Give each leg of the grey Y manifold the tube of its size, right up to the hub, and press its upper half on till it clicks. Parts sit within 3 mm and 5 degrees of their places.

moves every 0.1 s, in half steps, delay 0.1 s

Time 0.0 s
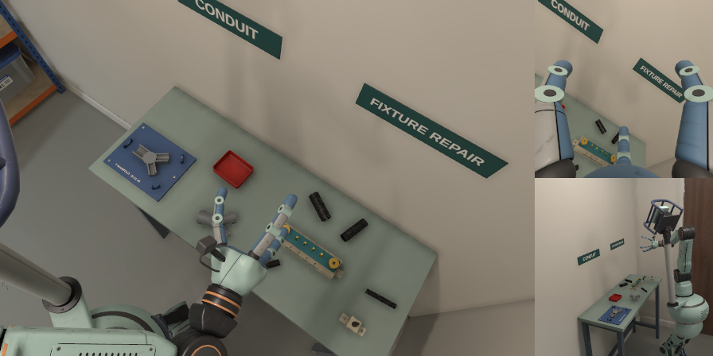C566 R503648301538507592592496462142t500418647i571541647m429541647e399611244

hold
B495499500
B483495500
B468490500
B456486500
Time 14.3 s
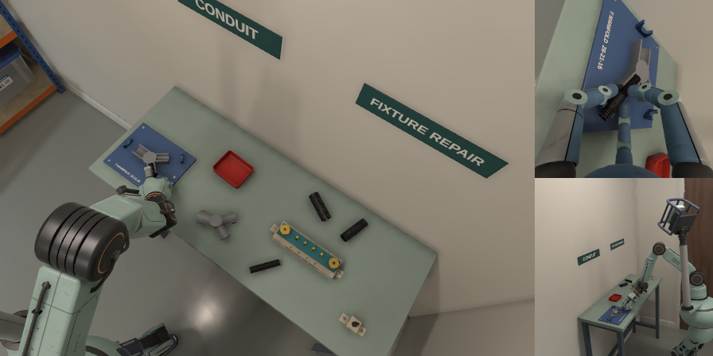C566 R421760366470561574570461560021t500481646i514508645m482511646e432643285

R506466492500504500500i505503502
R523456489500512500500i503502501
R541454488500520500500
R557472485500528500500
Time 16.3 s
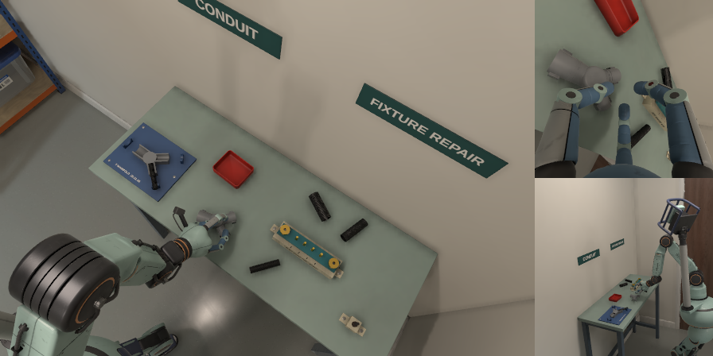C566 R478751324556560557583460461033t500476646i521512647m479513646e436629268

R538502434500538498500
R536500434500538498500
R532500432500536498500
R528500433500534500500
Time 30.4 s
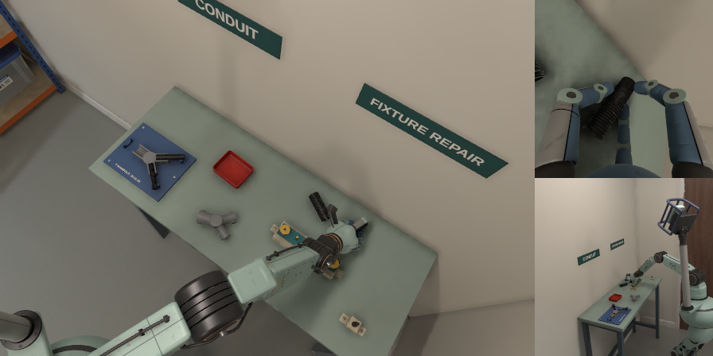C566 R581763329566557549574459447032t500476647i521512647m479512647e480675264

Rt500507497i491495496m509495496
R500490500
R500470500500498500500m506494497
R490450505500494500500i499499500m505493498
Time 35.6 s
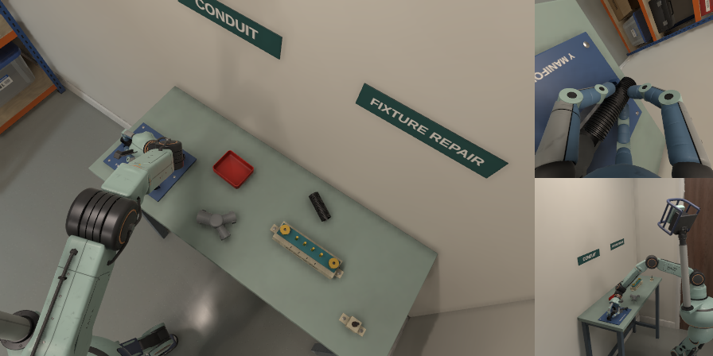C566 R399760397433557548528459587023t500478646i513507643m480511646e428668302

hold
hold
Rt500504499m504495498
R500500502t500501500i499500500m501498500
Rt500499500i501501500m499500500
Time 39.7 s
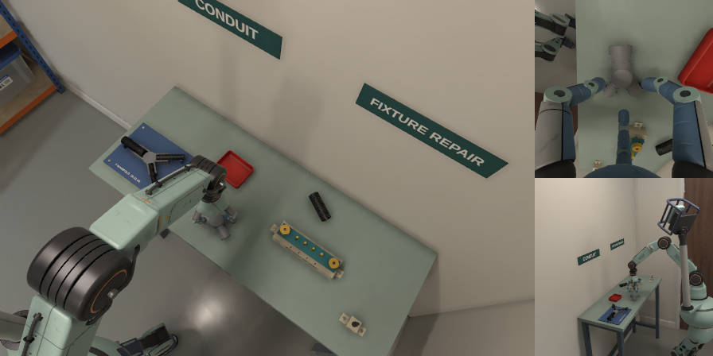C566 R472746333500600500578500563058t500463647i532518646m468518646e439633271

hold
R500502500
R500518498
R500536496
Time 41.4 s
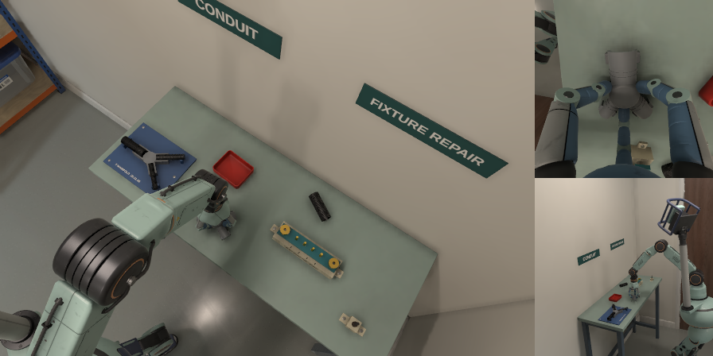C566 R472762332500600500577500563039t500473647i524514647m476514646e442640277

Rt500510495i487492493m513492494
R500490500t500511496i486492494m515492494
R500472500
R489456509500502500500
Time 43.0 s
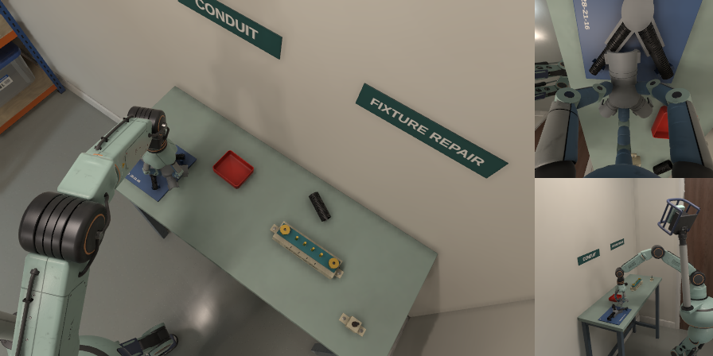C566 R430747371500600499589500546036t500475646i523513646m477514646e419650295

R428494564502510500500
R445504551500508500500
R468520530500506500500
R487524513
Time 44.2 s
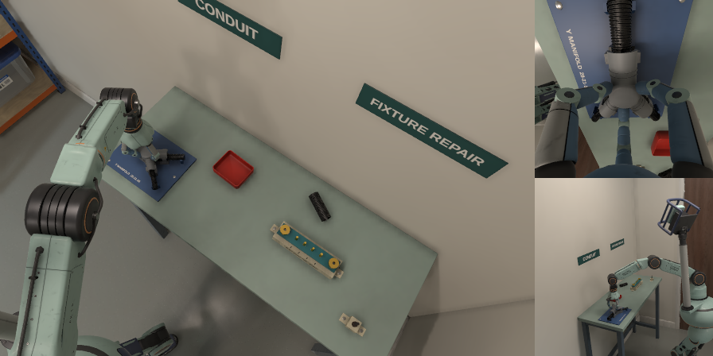C566 R416753385503600498592498538036t500475646i523513646m477514646e411663303

R500518498
R500514500
R500512500
Ri487493495m515493493
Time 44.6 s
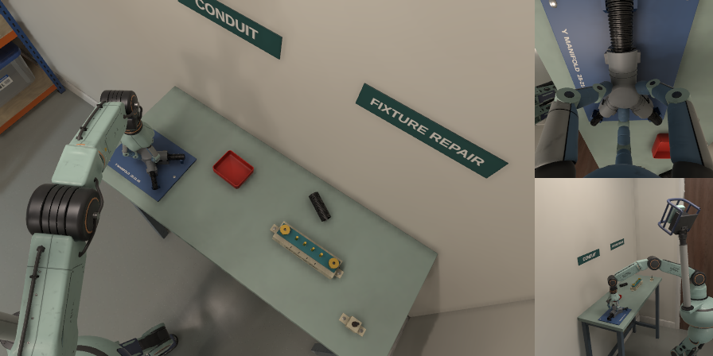C566 R416755385504600498592498538036t500474646i523513645m477513646e411665304

hold
hold
R500496500
R500484500500500500500
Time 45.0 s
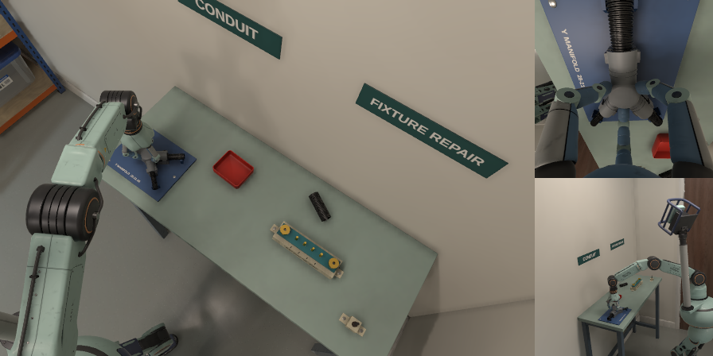C566 R416755385504600498592497538036t500474646i523512645m477513645e411665304

R500484500
R500492500
hold
hold
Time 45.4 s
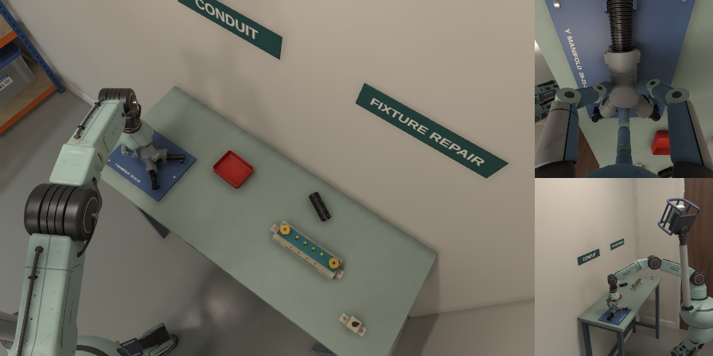C566 R416753385504600498592497538036t500475646i523513646m477514645e411664304

R500502500500502502500
R502504498498502504500
R502506500
R500508500
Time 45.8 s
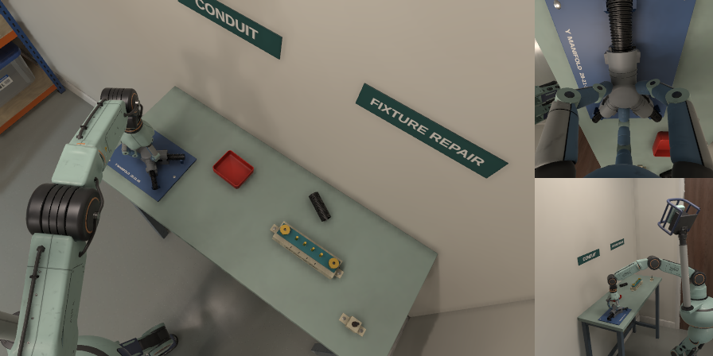C566 R416754385502600497593499537036t500475646i523513646m477514645e411665304

R498510500
R500510500
R500508500
R500512500
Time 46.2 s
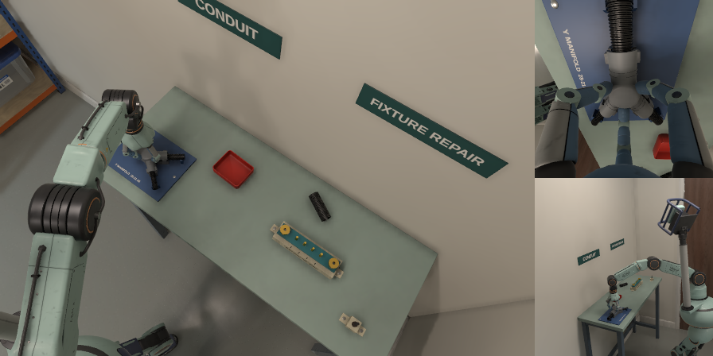C566 R416755385502600497593499537036t500474646i523513646m477514645e411666304

hold
hold
hold
hold
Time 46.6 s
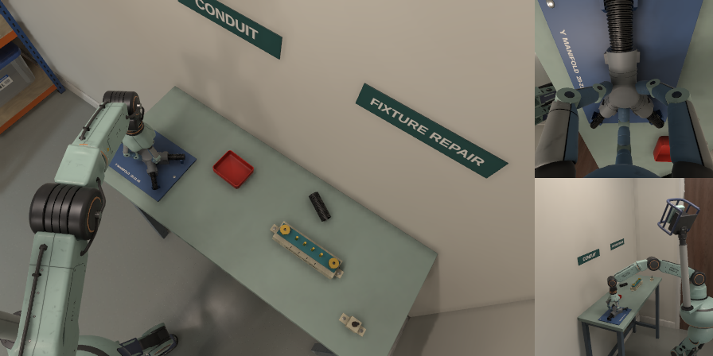C566 R416757385502600497593499538036t500474646i523513646m477513645e411666305

Rm514493495
Rt500514494i483491492m517491492
R500506500t500523489i472485484m528485484
R500512500t500527485i467482478m533482478
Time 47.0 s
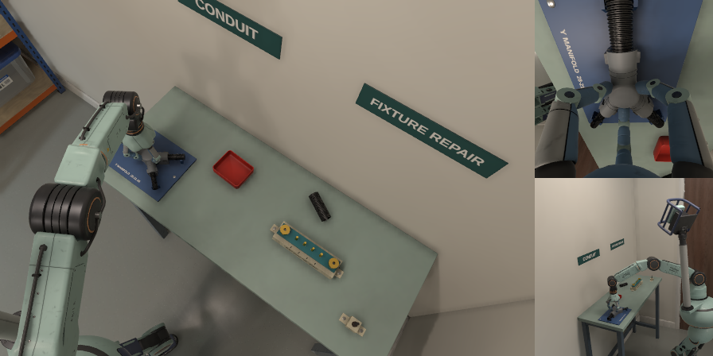C566 R416757385502600497593499538035t500475646i523513645m477513645e411666305

R500518500t500527485i466482478
R500524500
R500532500
R500538500i467481478m532481479
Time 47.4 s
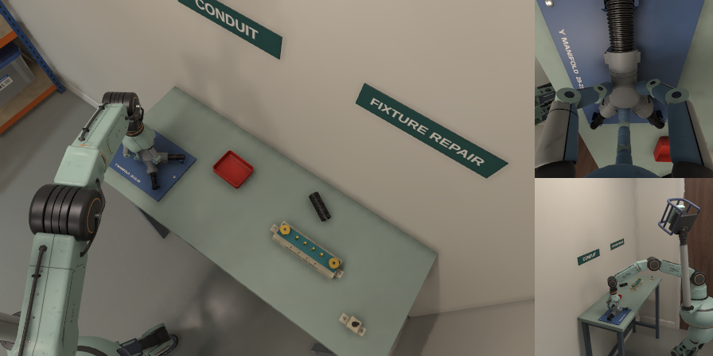C566 R416757385503600497593498537035t500476645i522513645m477514644e411667305

R500542500
hold
R500532500
R500522500
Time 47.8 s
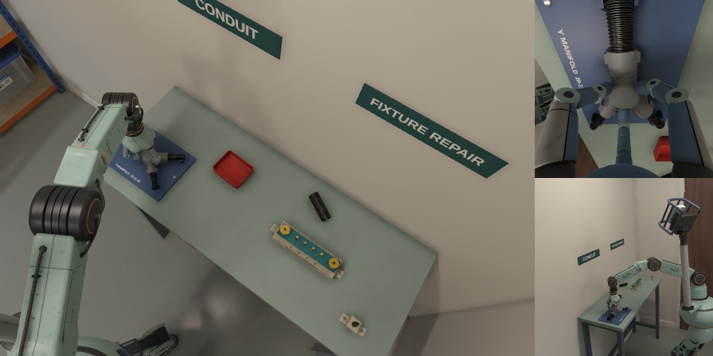C566 R416757385503600497593498537035t500475645i522512645m477513644e411668305

R502514500
R502504500
R502498500
R502494500
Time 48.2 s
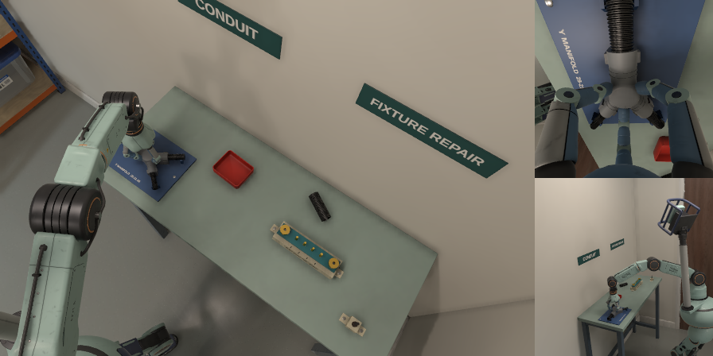C566 R416757385503600496593499538035t500475645i522512645m477513645e411667305

R500492500
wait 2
R500496500t500514494i482490491m518490491
R500500500500500500500t500501500i499500500m501500500
Rt500498500i502501500m498501500
Rt500496500i503502500m496502500
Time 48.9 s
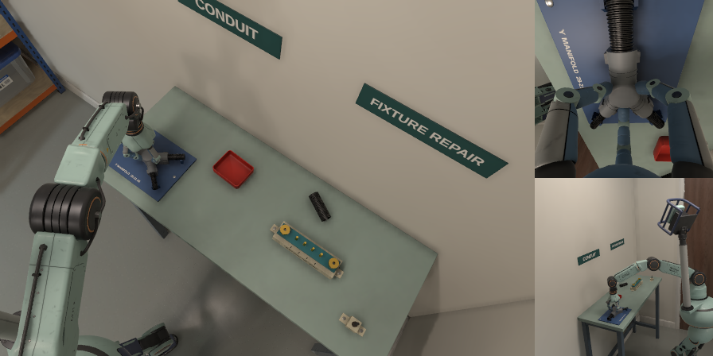C566 R416757385503600496593499538036t500474646i523513645m477513645e411667305

Rt500489500i509505500m490506500
R500498500t500486501i512507501m489507501
R500484500t500490501i509506501m492505501
R498468500
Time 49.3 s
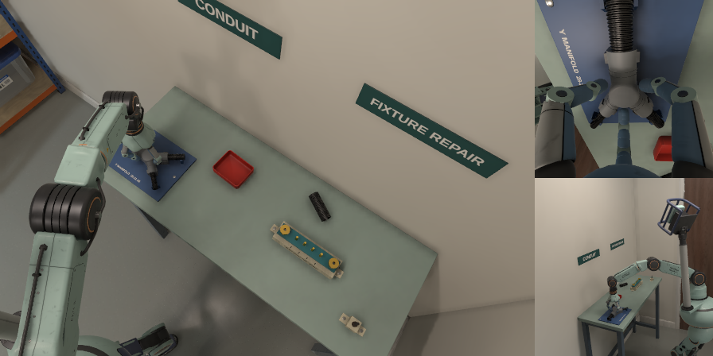C566 R416756385503600496593499538060t500462646i533518646m467519646e411666305

R492448504
R482434507m499500500
R465442514
R453456521
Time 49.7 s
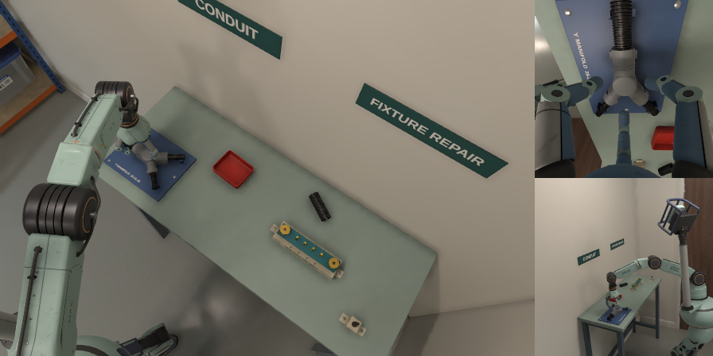C566 R413744386503600497593499537065t500460647i535520647m465520646e409663304

R455472520
R467482514
R484490507
hold
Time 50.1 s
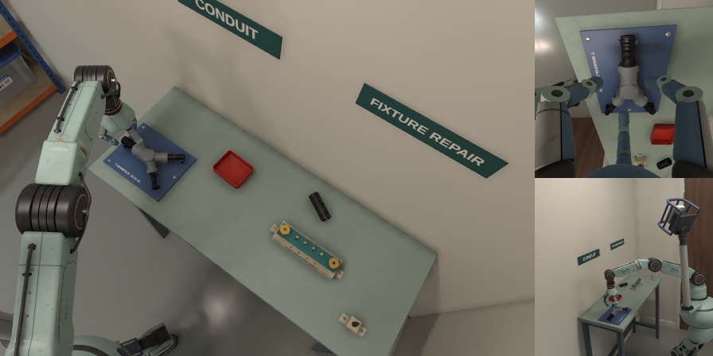C566 R405739389503600496593499537065t500460647i535520647m465520646e405667305

hold
hold
hold
hold
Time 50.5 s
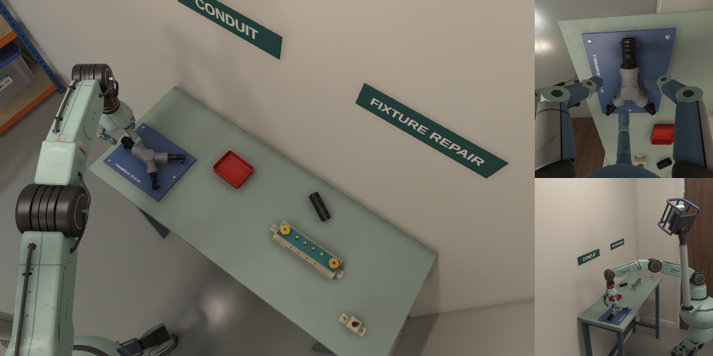C566 R404738390503600496593499537065t500460647i535520647m465520646e404668306

hold
hold
hold
hold
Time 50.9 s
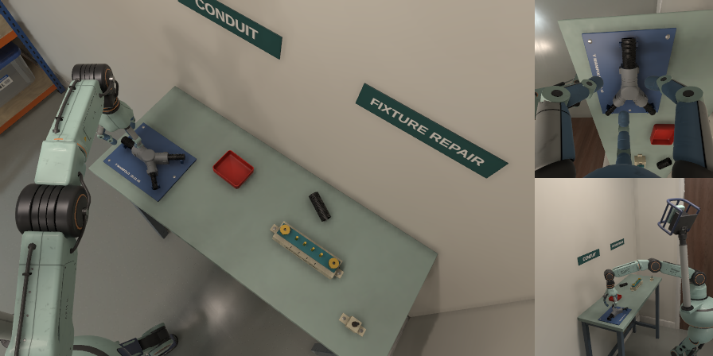C566 R404738390503600496593499537065t500460647i535520647m465520646e404667306

done
